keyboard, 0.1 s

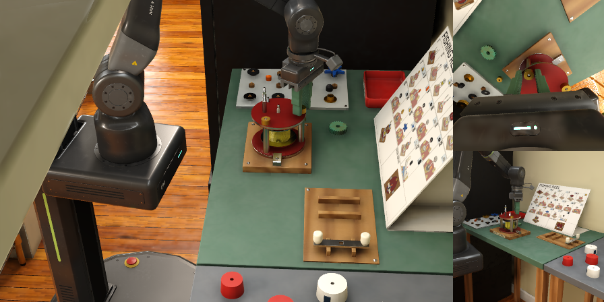R 136 924 1463, 0 100 -1, -60 -1 -80, 27. Base. Camera 1041, -2 58 81, 100 4 0

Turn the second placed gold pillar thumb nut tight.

> x27
